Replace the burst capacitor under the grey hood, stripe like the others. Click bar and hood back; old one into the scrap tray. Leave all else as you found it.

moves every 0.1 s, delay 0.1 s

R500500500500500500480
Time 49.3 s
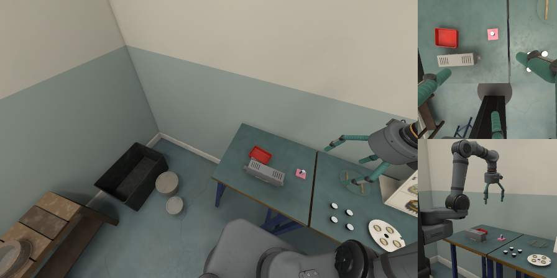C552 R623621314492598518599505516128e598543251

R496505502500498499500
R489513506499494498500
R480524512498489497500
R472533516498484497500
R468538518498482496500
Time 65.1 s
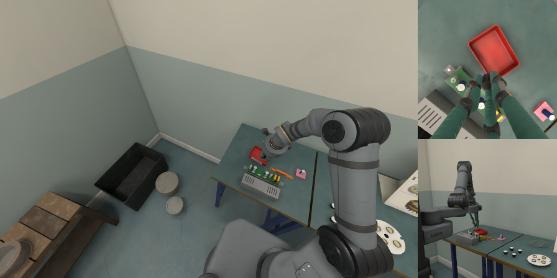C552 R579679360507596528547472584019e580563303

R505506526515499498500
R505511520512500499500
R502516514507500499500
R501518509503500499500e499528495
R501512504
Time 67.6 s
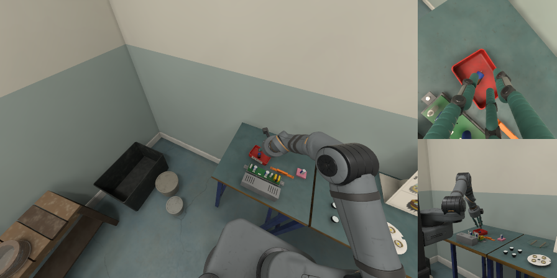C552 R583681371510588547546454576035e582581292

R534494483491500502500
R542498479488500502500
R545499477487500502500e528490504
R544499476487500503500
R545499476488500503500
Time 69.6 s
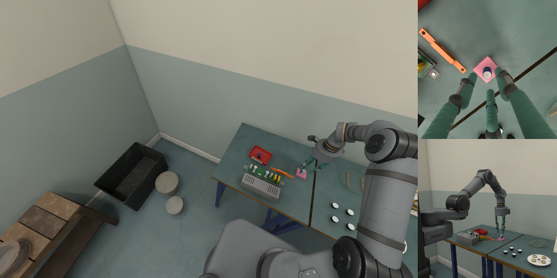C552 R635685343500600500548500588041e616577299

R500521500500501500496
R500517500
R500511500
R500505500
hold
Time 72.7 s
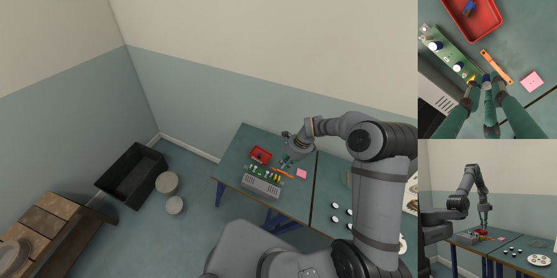C552 R597677344501600500548499588019e596567298

R449501501
R460506501
R473513501
R486519500e493514505
R496519500e498514505
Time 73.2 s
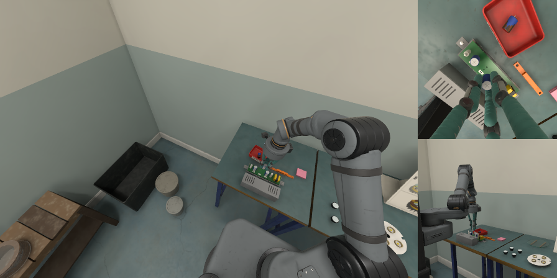C552 R575681345501600500548500588019e582567301

R500512500
hold
R500500500500499500500
hold
hold
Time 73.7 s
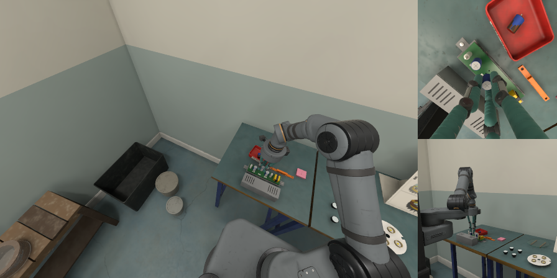C552 R575685345500600500548500588019e582571303

R501504500500502500500
R500508501500504500500
R500511501500503500500
R500513500
R500512500
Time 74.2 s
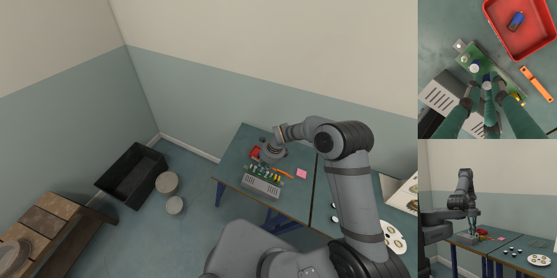C552 R575689345500600500551500586019e581573304

R500509500
R500506500
R500507500
R500510500
R500512500
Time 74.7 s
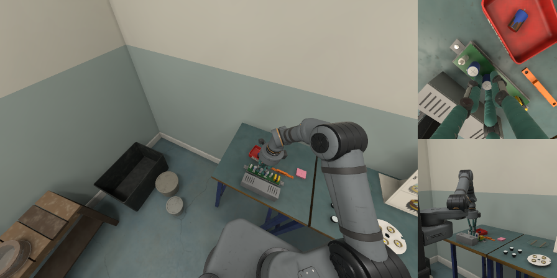C552 R575692346500600501551499586019e581576306

R500514499
R500515499
R500515499
R500515499499500500500
hold
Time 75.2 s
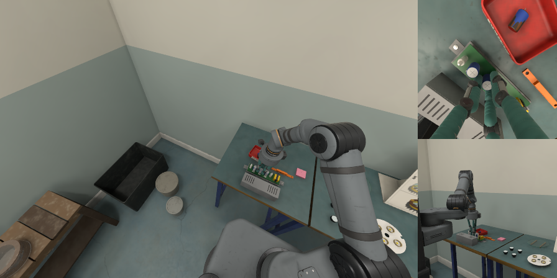C552 R575693346500600501551499586019e581577307

hold
R500509499
R500504499
R500501500
R500498500
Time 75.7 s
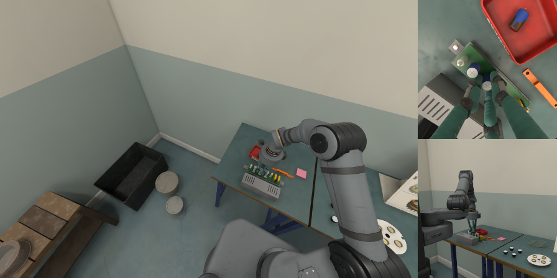C552 R575693345500600501551499586018e581576306

hold
hold
R500499499500500500510
R500499499500500500508
R500500499
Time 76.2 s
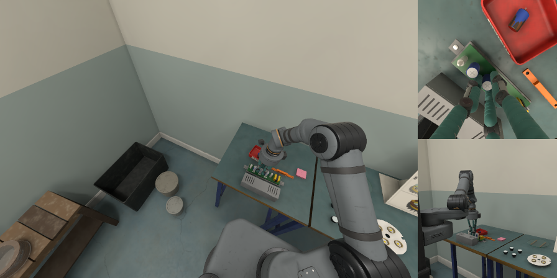C552 R575693345500600500551500586022e581576306

hold
hold
hold
hold
R499492500
R499483499
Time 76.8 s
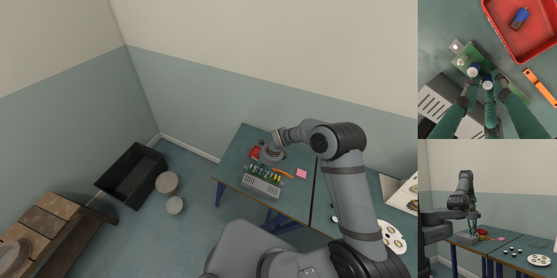C552 R575693345500600500551500586027e581576306

R500478499
R502477499
R509479500
R518483501499500500514
R532491501499499500500
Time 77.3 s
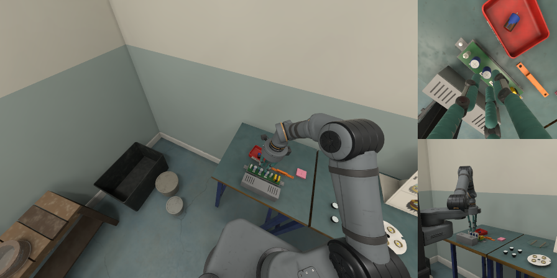C552 R576682344500600501551499586027e583569301

R544498501500498500500
R550501500
R549502500500499500500
R539507500500499500500
R526513500500499500500
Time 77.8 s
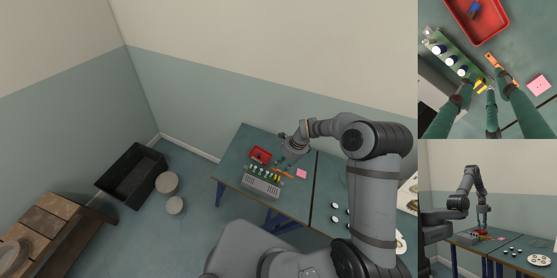C552 R599680345500600500549500587041e596569300

R514518500
R505519500
R501512500
hold
hold
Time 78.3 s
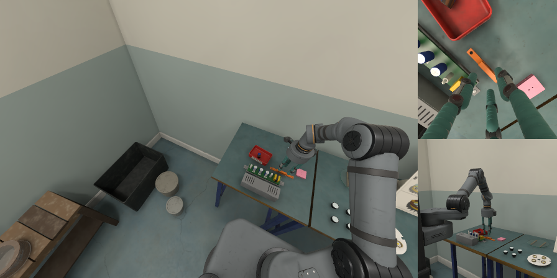C552 R607688345499600500548501588041e601575303

hold
R500508499
R500515499e501511503
R500518499e501513503
R500518499500500500496e501512504
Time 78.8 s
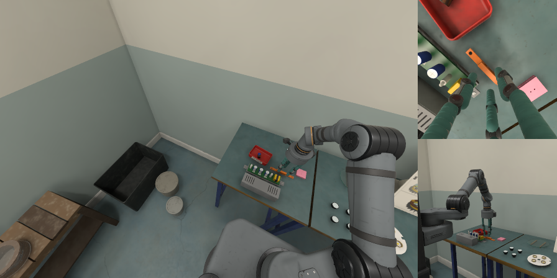C552 R607691344500600500548500588041e601577303

R499514500
R500509501500500500470
R500505500
R500502500
R500501499
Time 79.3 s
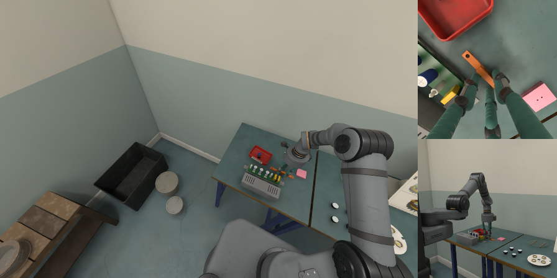C552 R607698344500600499548501588026e601581305

hold
hold
R500491500500500500490
R500479500
R500467500
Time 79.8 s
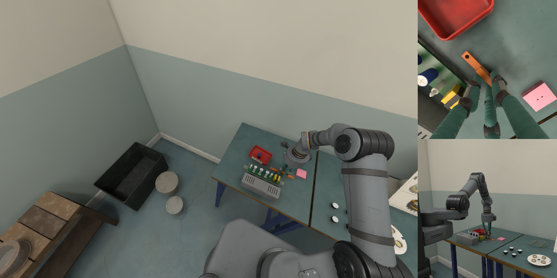C552 R606697344500600500548500588020e601580305

R499461500
R493466500
R485477500
R471488501
R460495501
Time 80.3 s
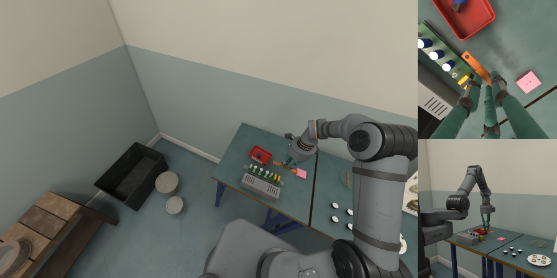C552 R603679344500600500548500588020e598569299

R453499500
R452500499
R458501499
R467503500e483504500
R480508500e490508501
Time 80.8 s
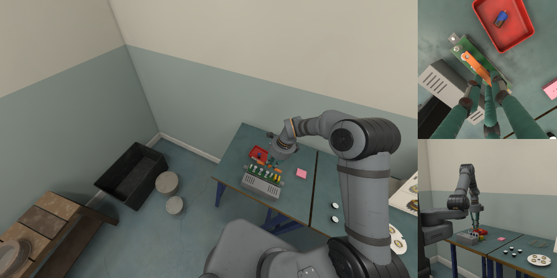C552 R580678344500600500548500588020e585566300

R491511499e495506504
R497509500
hold
hold
hold
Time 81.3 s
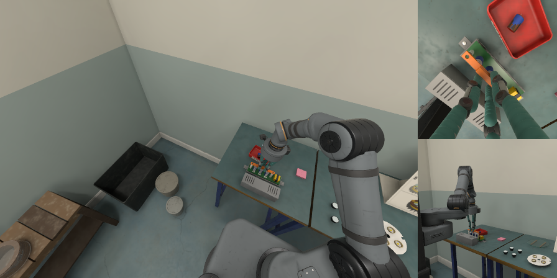C552 R574682344500600500548501588020e581569301

hold
R500503500
R500507499
R500510499
R500511500
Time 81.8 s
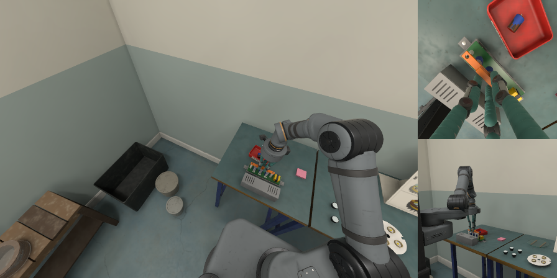C552 R574683344500600500548500588020e581570302

R500510500
R500509500
R500512500
R500515500
hold
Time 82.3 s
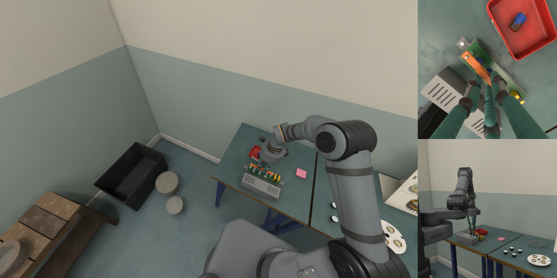C552 R574686345500600501548500588019e581572304

hold
R500510500
R500505500
R500502500
R500499500
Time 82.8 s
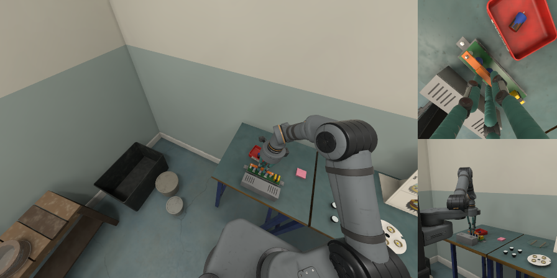C552 R574686344500600500548500588019e581572303

hold
R500498500
hold
hold
R500498500500500500513
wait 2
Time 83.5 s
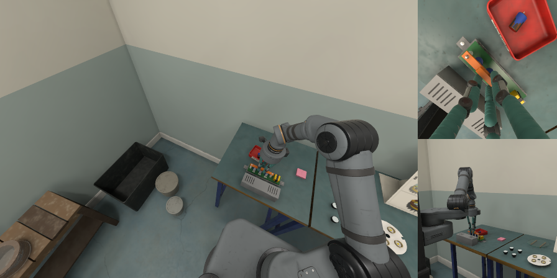C552 R574686344500600500548500588022e581571303

hold
hold
hold
hold
hold
R500491499500500500540
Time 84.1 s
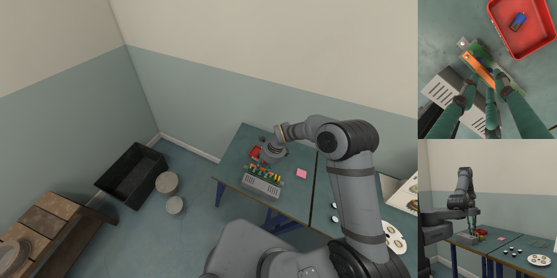C552 R574686344500600500548500588033e581571303

R499481497500500500540
R497480490499500500540
R494486481499500500540
R490493469500500500540
R488498458500500500540
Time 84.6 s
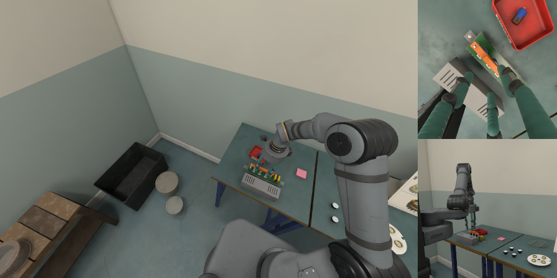C552 R572678338500600500548500588059e581565297

R488500458500500500540
R489502465499499500537
R493508477
R497512488499500500500
R499509495
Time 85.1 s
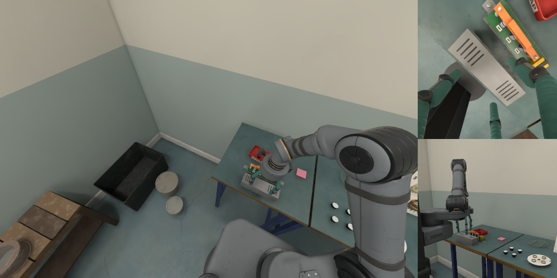C552 R567680320500600500547500588103e578560286

hold
hold
hold
R500508500
R500517500
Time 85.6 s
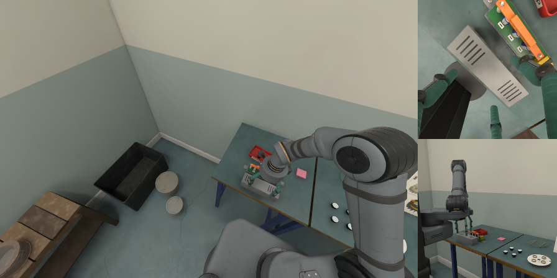C552 R567682319500600500548500588109e577561286

R500523500
R500524500500500500460
R500519500
R500513500
hold
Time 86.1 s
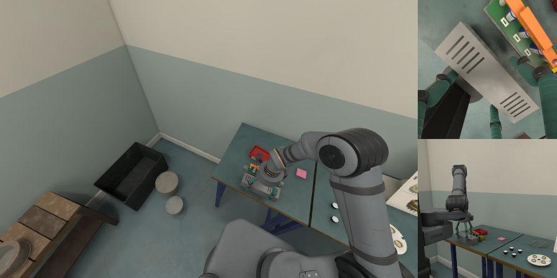C552 R567693319500600499548500588101e575568292

R500502500
hold
hold
hold
hold
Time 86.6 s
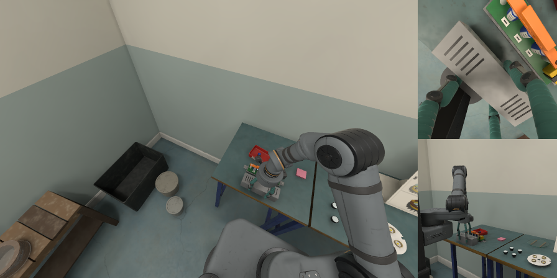C552 R567694319500600500548500588082e575569293

R500489500e503493490
R500477500
R500464500
R500458501
R503465506
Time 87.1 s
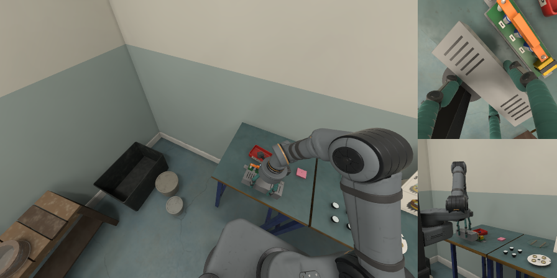C552 R567682319500600500548500588081e577563287

R508477514
R515489526
R519496536
R520500537
R518503532
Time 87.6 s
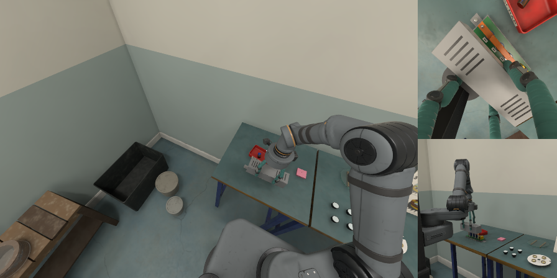C552 R574673331500600499548501588081e582559288

R512507520
R506510510
R502507504
R500503501
hold
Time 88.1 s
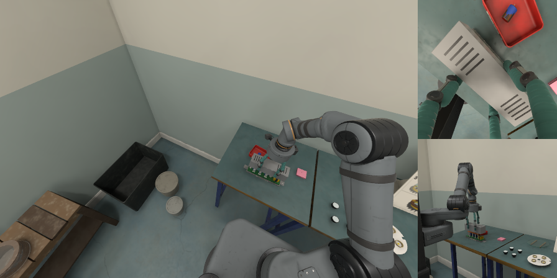C552 R578676340500600499548500588081e584564296

hold
R498507499501500499500
R498514499502500499500
R498518499502500498500
R499518499502500498500
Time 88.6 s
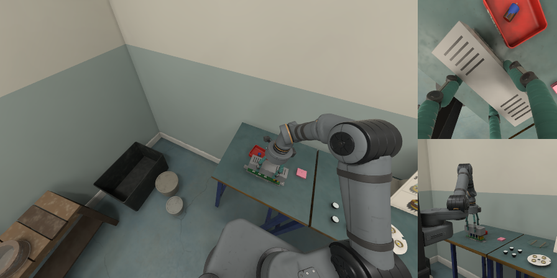C552 R578681339502600501548498588081e583565297

R499517499502500498500
R499515499502500499500
R500512499
R501507500
R502504500
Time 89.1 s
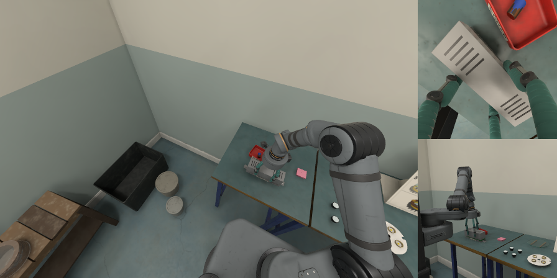C552 R577689339504600504548495588081e581570299

R503502501
R503502501499500501500
R502502501497501502500
R500503501497500502500
R500504500498500501500
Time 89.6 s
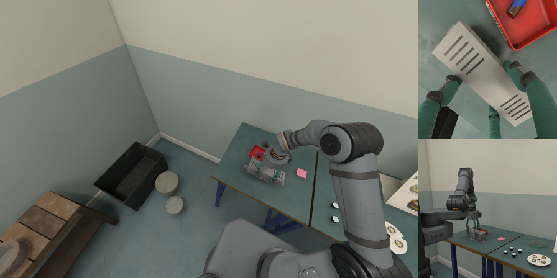C552 R578690339501600501548498588081e583572301

R500506500499500501500
R500510500
R500513499
R500515499
R500515499
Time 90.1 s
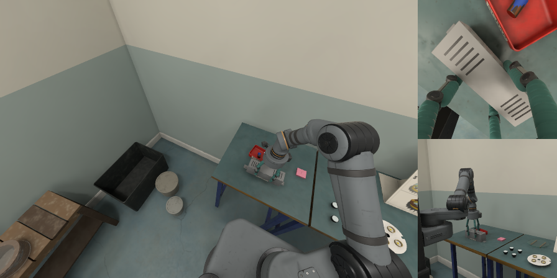C552 R578691341500600500548500588081e583573304

hold
hold
R500510500
R500505500
R500501500
R500499500
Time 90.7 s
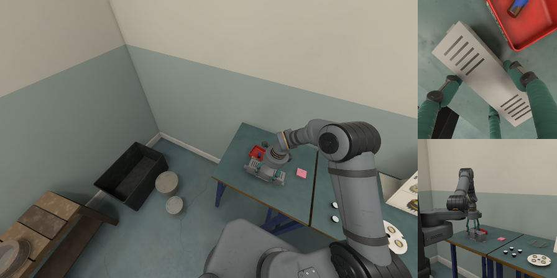C552 R578691340500600500548499588081e583572303

R500498500
hold
hold
R500498500499500500519
hold
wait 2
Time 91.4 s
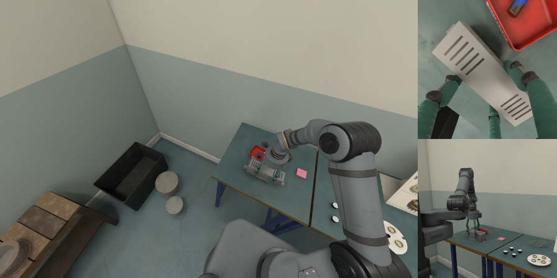C552 R578691340500600500548500588085e583572302

hold
hold
hold
hold
R500491500
R500480500
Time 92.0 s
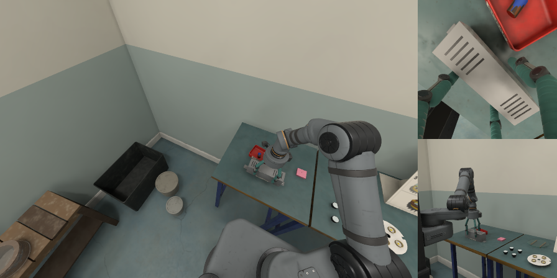C552 R578690340500600500548500588100e583572303

R500469499502500500500
R500463500504500499500
R500464500508500498500
R499470499511500496500
R499475499514500496500
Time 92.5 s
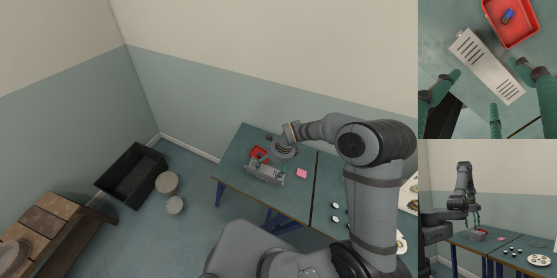C552 R578674340502600507548493588100e584561292

R499477499515500496500
R500479498515500496500
R499481499514500496500
R499486499510500497500
R499491500507500498500
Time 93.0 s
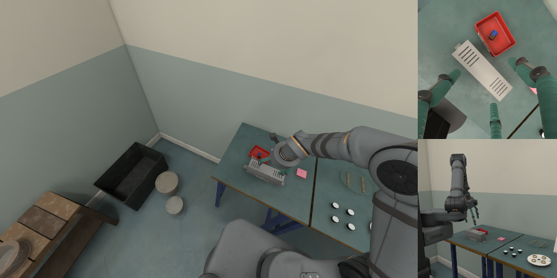C552 R578661339510593535546465582100e582553272

R499496501
R500499500
hold
hold
R500500500
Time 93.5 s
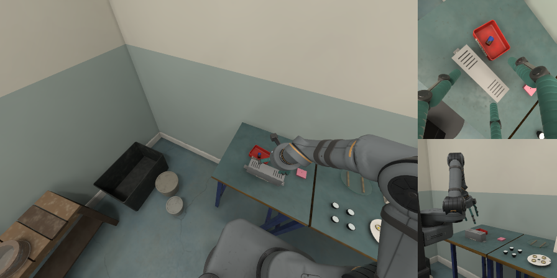C552 R578659339512591540545459579100e581553267

hold
hold
hold
hold
hold
